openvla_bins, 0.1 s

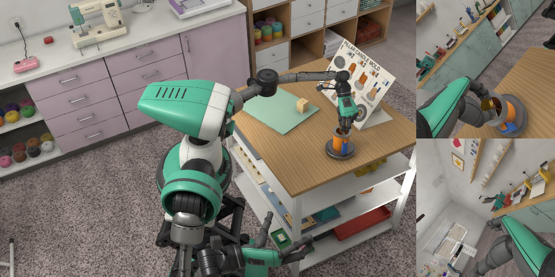R 205 227 988, 66 -63 42, 74 41 -53, 96, tips 15 -12 123, 21 106 124, 4 106 125, -13 107 122, -28 104 102. L 602 -56 1740, 14 73 67, -10 -67 74, 22, tips 16 -27 125, 24 -63 126, 6 -65 125, -10 -42 56, -22 -42 51. Base. Camera 1369, -14 -73 -67

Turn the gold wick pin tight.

128 128 128 128 128 128 255 128 128 128 128 128 128 128 128 128 128 128 128 128 128 128 127 128 128 129 133 132 19 128 128 128 128 128 128 128 128 128 128 128 128 128 128 128 128 128 128
